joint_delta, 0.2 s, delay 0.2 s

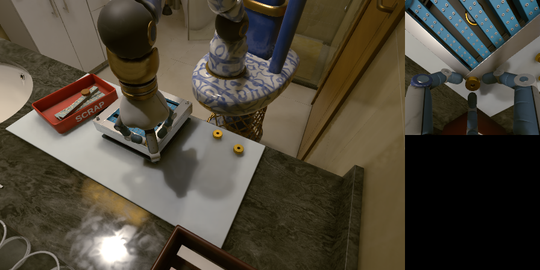R joints 5 32 32 82 -18 70 -90, 553 145 82, 1 0 -100, -49 87 0, 39, tips 0 -27 133, 24 14 133, -24 14 132. Torso joints 400. Camera 722 414 481, -51 -39 -77, -65 76 4

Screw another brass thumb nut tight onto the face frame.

R567525608503434512030501t500500500i500500500m500499500
